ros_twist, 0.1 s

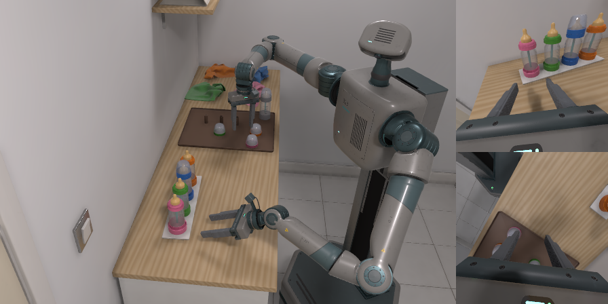R 378 -428 151, 1 0 -100, 100 -1 1, 70. L 689 28 58, 71 -56 -43, -62 -79 0, 76. Base. Camera 1009 1047 1111, -29 -77 -57, -94 35 1

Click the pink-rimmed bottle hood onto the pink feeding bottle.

right_twist: {linear: {x: -0.139, y: -0.099, z: -0.176}, angular: {x: 0.00, y: 0.00, z: 0.00}}
right_gripper: {position: 0.070}
left_twist: {linear: {x: 0.000, y: 0.000, z: 0.000}, angular: {x: 0.00, y: 0.00, z: 0.00}}
left_gripper: {position: 0.076}
cmd_vel: {linear: {x: 0.000, y: 0.000}, angular: {z: 0.00}}
